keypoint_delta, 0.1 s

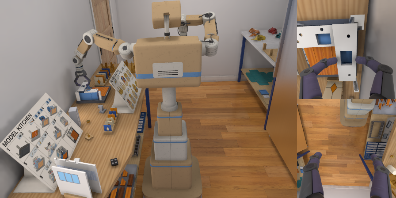R 245 690 1923, 0 100 0, -100 0 8, 126, tips 0 -74 146, 0 74 147. L -605 849 1810, -1 100 0, -100 -1 7, 42, tips 0 29 131, 0 -29 131. Base. Camera 959, -3 49 87, 100 7 0

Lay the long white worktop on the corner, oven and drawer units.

R500500500 L498503500518501498488499500t500490496i500516494
